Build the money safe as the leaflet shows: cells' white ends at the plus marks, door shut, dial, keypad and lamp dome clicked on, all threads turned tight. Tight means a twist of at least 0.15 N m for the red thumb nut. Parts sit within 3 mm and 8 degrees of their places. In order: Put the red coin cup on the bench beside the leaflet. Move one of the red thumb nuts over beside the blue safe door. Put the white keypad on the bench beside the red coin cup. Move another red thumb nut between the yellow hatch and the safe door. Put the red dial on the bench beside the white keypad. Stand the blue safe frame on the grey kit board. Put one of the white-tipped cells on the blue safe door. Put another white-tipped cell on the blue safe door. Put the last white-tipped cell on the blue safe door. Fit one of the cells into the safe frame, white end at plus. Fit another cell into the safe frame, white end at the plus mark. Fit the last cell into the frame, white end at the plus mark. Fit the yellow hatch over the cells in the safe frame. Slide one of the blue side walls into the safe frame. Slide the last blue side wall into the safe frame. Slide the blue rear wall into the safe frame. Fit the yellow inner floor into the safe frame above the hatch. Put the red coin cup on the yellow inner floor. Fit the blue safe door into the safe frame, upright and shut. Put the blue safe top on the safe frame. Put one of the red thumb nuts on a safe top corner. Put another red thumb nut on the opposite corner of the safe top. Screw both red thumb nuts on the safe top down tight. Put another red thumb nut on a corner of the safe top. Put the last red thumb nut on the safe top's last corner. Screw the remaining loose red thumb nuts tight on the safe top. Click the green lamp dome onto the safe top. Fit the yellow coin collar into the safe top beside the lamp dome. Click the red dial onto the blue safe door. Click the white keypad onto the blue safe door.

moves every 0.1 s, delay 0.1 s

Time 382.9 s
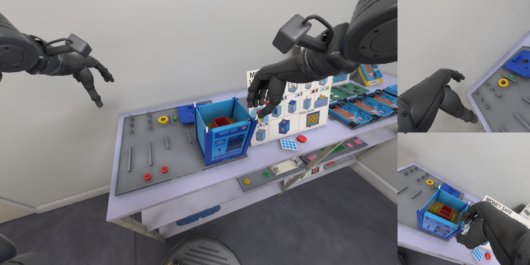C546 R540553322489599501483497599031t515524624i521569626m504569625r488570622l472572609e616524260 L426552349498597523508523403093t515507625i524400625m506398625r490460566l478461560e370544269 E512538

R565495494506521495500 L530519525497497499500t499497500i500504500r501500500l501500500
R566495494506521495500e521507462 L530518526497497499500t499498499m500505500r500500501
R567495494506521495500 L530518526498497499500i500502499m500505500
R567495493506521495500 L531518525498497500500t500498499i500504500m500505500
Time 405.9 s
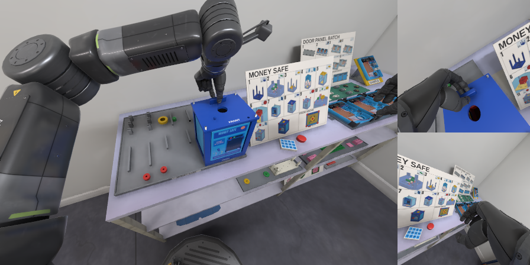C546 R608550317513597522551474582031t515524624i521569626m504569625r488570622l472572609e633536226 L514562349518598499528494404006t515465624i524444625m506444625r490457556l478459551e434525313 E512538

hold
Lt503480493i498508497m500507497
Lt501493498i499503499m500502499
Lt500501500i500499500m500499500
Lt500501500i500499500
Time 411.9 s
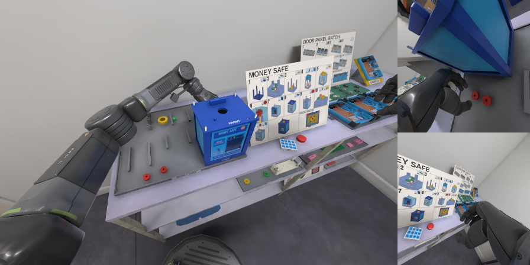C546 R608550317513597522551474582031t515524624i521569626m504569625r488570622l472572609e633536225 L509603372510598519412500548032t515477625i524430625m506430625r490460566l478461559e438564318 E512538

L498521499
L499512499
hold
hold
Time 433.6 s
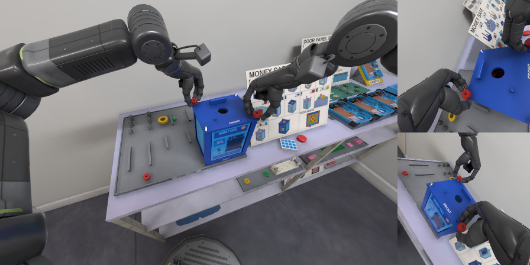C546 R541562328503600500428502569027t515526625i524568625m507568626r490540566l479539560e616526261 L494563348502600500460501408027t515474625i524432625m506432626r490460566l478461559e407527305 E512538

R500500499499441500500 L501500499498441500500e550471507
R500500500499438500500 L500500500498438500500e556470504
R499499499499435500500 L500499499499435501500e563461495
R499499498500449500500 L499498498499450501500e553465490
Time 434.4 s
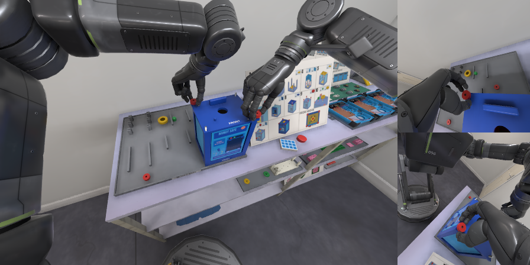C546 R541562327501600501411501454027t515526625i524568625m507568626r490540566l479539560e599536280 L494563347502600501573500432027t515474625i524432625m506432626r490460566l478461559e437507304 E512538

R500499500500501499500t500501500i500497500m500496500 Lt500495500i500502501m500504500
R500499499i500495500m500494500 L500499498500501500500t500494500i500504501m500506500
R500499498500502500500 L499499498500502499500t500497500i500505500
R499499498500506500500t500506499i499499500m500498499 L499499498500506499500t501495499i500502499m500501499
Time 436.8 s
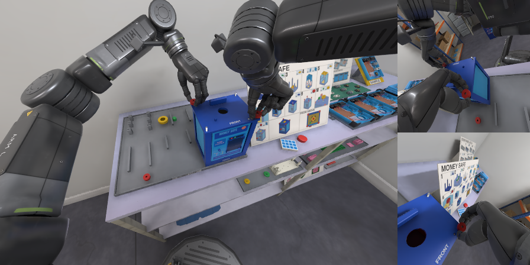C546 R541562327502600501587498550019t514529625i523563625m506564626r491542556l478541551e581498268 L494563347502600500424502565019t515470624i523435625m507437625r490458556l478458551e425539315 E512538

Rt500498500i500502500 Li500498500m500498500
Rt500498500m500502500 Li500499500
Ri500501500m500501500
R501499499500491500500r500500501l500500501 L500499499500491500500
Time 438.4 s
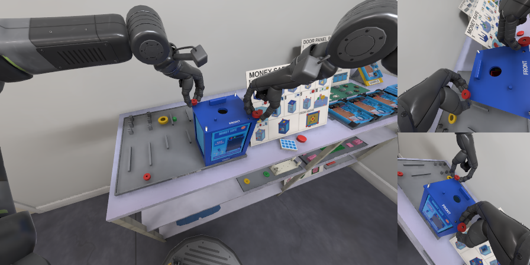C546 R541562328503600500432502573026t515527624i523567626m506567625r490540566l479540559e616526261 L494563347502600500455501411025t515473624i523433625m507433625r490459563l478460557e407514299 E512538

R499499499499442500500 L500498499499442500500e552471503
R499499499499438500500 L500499499499438500500r500501501
R499499499499436500500e461510539 L500498499499436501500l501501501e565481504
R499500499499444500500 L501499498499444501500e559488502
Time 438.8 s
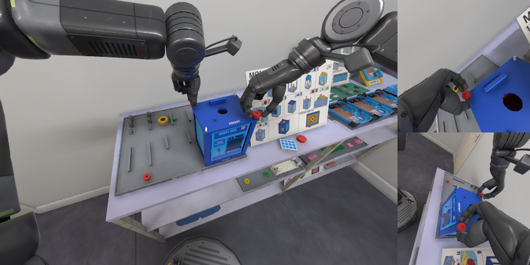C546 R541562328502600501400502505026t515527624i523567626m506567625r490540566l479539560e610535272 L494563348503600500530499405026t515474624i523432625m507433625r490459565l478460558e424504299 E512538

R499499499500466499500 L501499498499466501500
R499499498500486499500
R499498498
hold
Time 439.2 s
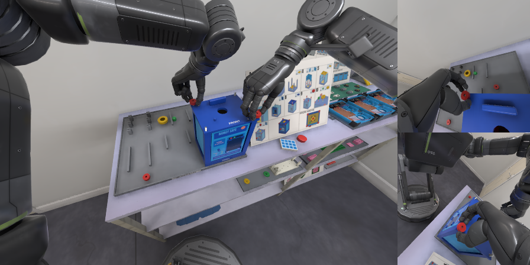C546 R541562327501600501411501455026t515527624i523567626m506567625r490540566l479539560e599536280 L494563347502600501573499432026t515474624i523432625m507433625r490460566l479461559e439500299 E512538

R499499500500501499500t500501500i500498500m500499500 Lt500499500i500501500m500501500
Rt500504500i500495500m500495500 L499499498t500495500i500505500m500505500
R499499500500502499500 L499498497500501500500
Rt499500500i500499500m500499500 L498498497t501500500i500502500m500501500
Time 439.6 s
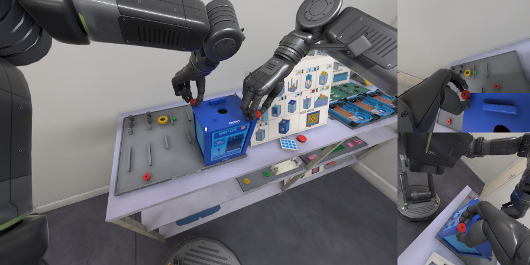C546 R541562327502600500411502455023t515527624i523565626m506566625r490540566l479539560e599536281 L494563347502600500573499431023t515473624i523434625m507434625r490460566l479461559e439500299 E512538

R499499499500503500500t500508498i500497499m500498499r500500499l500501499 L499499498500503500500t501493498i500502499m499502499r500500499
R499499499501520500500t502520493i499491496m500492496r500500497l501501498 L499499499500520500500t502482494i499507497m499507496r500500497l500500498e483500498
R500499499501542500500t503531487i498486494m499487493l501500497 L499499499501542500500t501478492i499510497m499509496
R500498498502558500500t504532486i498485494m499486493r500500497l501500497e539492464 L499498499501558500500t502477491i498511496m500509496r500500497l501500497e444511496
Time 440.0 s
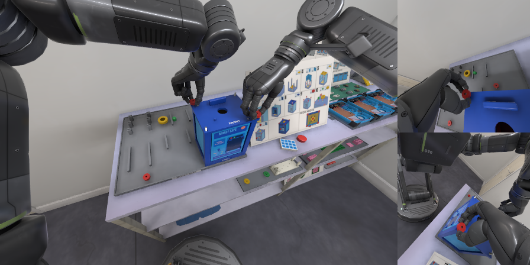C546 R540562328503600500407503464017t515530624i524561625m506563625r490540565l479539559e601536279 L494563347502600500566499425017t516469624i523436625m506438624r490460565l479461559e437500299 E512538

R499498498502562501500t504533484i497483493m499484492r500500497 L499498498501562500500t502474489i498514495m500511495r500500497
R499497499502560501500t505532485m500485493r500500497l500500498e526476464 L499498499501560499500t503470487i498518494m500513494r500500497l501499498e444525497
R499498499502556502500i496483494m500484493r500500497l500500498 L500498499501556499500t503467484i498520493m499515493r500500497l500500498
R499498499502554501500t504530487i497484494m501486494r500500497l500500498e505467476 L500498499502554499500i497519493r500500497l500500498
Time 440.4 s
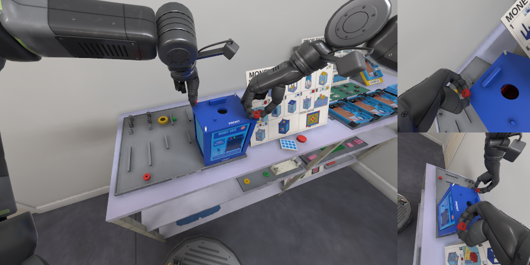C546 R541563328503600500408503540014t515532623i524561624m505562624r490540561l479539556e614531266 L493563347501600500494500400015t516467623i524436625m506438624r490460561l479460555e415507298 E512538

R498498499502552501500t504527489i497486495m501487495l500501498 L500499499502552499500t504470486i497517494m499514494l500500498
R499498499502551500500t504524491i498488496m501490496r500501498l500501498 L500498499501551499500t504474489i497515495m500512495r500499498l500499498
R499498499501551500500t504519494i498491497m500492497r500501498l500501498 L500498499501551500500t503477491i498513495m501510496l500499498e490545516
R499498499501553500500t504515495i498493498m499493497 L501498499501553500500t503480492i497512495m501509496r499499498
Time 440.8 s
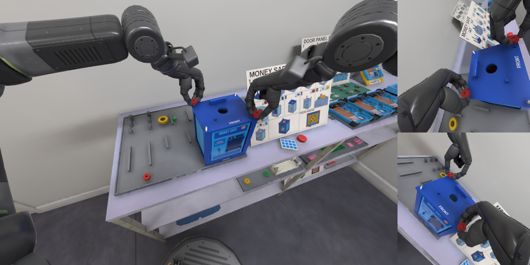C546 R541562327502600500456501590015t514532623i524561625m506563625r490540558l479540553e614519259 L494563347502600500431501428015t514467623i524436625m505438624r491460558l479460553e403519299 E512538

R499498500501555500500t504512497i498495499m500495498r499501499l500501499e462465513 L500499499501555500500t502483494i498510496m500507497r499499499l500499499e513550525
R499499500502558500500t504511497m500495498 L500499499501558500500t502484494i498509497m500506497l500499499
R500499499502560500500t504513496i499494498m500494497r499501499l500501499e447471520 L499499498501560500500t502481494i499510497m500507497r500498499
R500499499501562500500t504514496i499493497m500493497r500502499e440474521 L500499498502563500500t503478492i498512496m500509496
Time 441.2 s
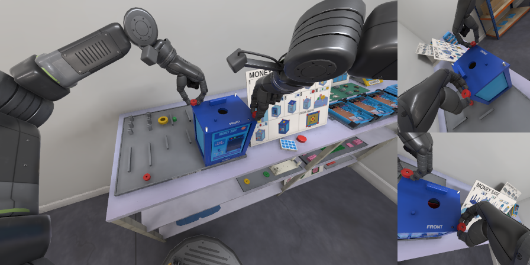C546 R541563328501600500527499596017t514531624i523561625m506563625r490542557l478541551e601507262 L494563347502600500400502492016t515468623i523436625m506438624r490459557l478458551e407537308 E512538

R500499498501561499500t503511497i499494498m500494498r500501499 L501498497502561500500t502481494i499511497m499508497
R500498498500542499500t501504500i499498500m500498500r500500501e458489514 L501498498501541500500t501494498i499504499m500503499r500501500
Rt499499500i499500500m500501500r500499501l500500501 Lt500501500i500499500m500499500
Rt500498500i500501500m500501500 L500498498500504501500t500501500i500498500m500498500
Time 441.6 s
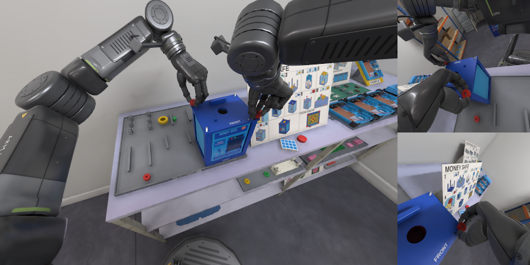C546 R541562328502600501585498553017t514531624i524562625m506563625r490543556l478542551e582499269 L494563347503600500422502562016t515468624i524436625m506438624r490458556l478458551e424540314 E512538

Rt500498500i500502500m500502500 Lt499501500i500498500m500498500
Rt500498500i500502500m500502500 Lm500498500
Ri499502500m500502500
Lt500500499i500501500
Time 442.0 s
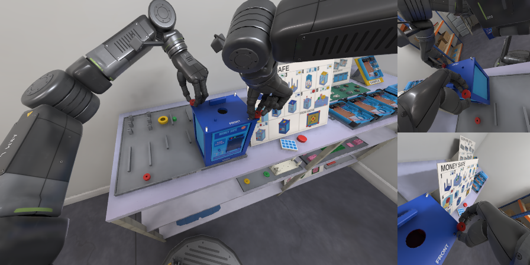C546 R541562328502600501587498550023t514528624i524565626m506566625r490542557l478542552e581498269 L493563347502600500424502565021t515471624i523433625m506435624r490458556l478458551e425540315 E512538

R501499498500496500500 L501499498500496500500i500502500
R501499498500476500500 L501499498500475500500e475498492
R501499499499453500500m500499500 L501499499500453500500
R500498498499441500500r500499501l501499501 L500498498499440500500
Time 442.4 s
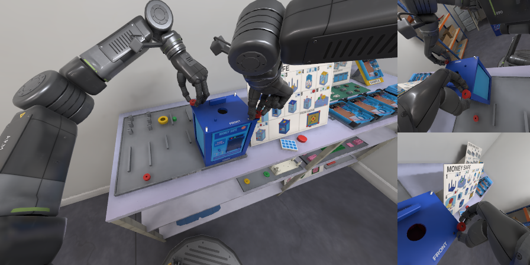C546 R541562327502600500575498566024t514528624i523566626m506567625r490542557l478542552e583498268 L494563347501600500413501548021t515471623i523435625m506435624r490458556l478458551e422539314 E512538

R500499498499439500500t501499500i500501500m501500500r500499504l500500502e554524480 L501498498499439499500e456488477
R501499499500443500500m500501500l501498504 L501499499500443499500e466473476
R501499499500447500500i501501500r500500503 L501499499500446499500e479456474
R501499499500449500500r500500502l501498503 L500498499500448499500e489454476
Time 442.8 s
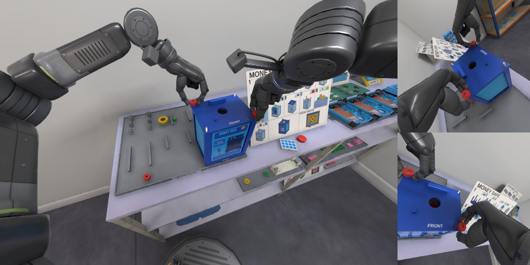C546 R540563328502600500506500600025t515527624i523567626m506567625r490541560l478540555e603507261 L494564347501600500404501472022t514472623i523435625m506435624r490458556l478458551e405535306 E512538

R501499499499450500500r500500502l500499502 L500499498499449499500
R501499500499450500500r500500502e521539504 L500499499500450499500
R501499500499449500500r500500502l500500502e513546515 L500499500500449500500
R501500500499447500500r500500502 L500498500499447500500
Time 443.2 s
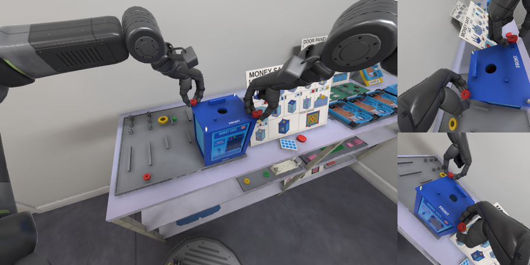C546 R540562328503600500442501582026t515527624i524568626m506567625r490541563l478539557e614519259 L493563347502600500443501418021t515471623i523435625m506435624r490458556l478458551e404519299 E512538

R501500499499445500500r500500502l501500502 L501498499499445500500e541468501
R500499499499442500500 L501498499499441500500
R499499499499438500500r500500501 L500498499499438500500e559473503
R499499499499436500500 L500499499499436500500
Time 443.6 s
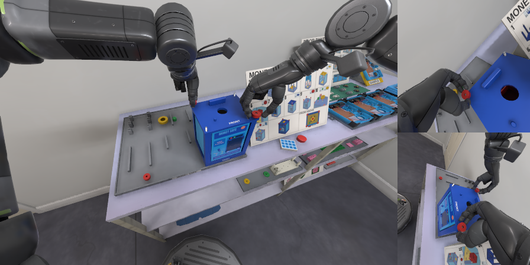C546 R541562328503600501402502521026t515527624i524568626m506567625r490541565l479539559e613533268 L494563347502600500515499401022t514472623i523435625m506435624r490458556l478458551e417507299 E512538

R499499499499439500500e457506537 L500499499499440501500e561485502
R499499499499461499500 L500499499499461501500
R499499499499483499500 L500498498500483501500t501498501
R499499498
